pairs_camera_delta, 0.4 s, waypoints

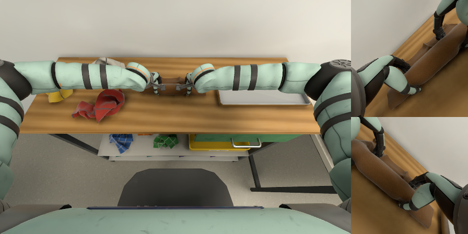R 54 -127 623, -14 44 89, -2 -89 45, 40, tips 13 15 105, 18 67 105, 3 67 105. L -78 -130 624, 14 45 88, -9 89 -44, 45, tips 13 -11 105, 18 -68 106, 3 -69 105. Base. Head 0 55. Camera 1355, 0 -47 -88

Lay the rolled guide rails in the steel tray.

R: position x=+0 y=+0 z=-1 grip=-16 thumb thumb_x=+3 thumb_y=+35 thumb_z=-12 index index_x=-1 index_y=-25 index_z=-6 middle middle_x=+0 middle_y=-12 middle_z=-3 | L: position x=+0 y=+0 z=+0 rotation rx=+0.0 ry=+0.0 rz=+0.2 grip=-18 thumb thumb_x=+0 thumb_y=-6 thumb_z=+0 index index_x=+0 index_y=+7 index_z=+0 middle middle_x=+0 middle_y=+7 middle_z=+0 | base forward=+0 left=+0 turn_left=+0.0 | head pan=-0.2 tilt=+0.0
